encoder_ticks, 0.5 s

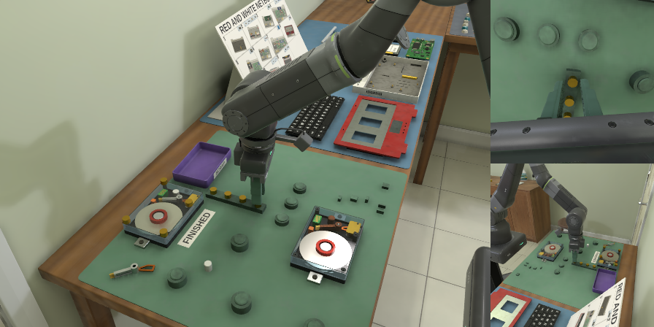R joints -2 46 82 0 53 -11, 591 -47 42, 0 0 -100, -22 98 0, 22. Torso joints 409. Base. Camera 320 574 616, 35 -73 -59, -91 -42 -2
2025,2566,2978,2048,2648,1928,22,409,0,0,2048

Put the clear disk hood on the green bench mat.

1989,2456,3142,2047,2594,1534,71,409,0,0,2048
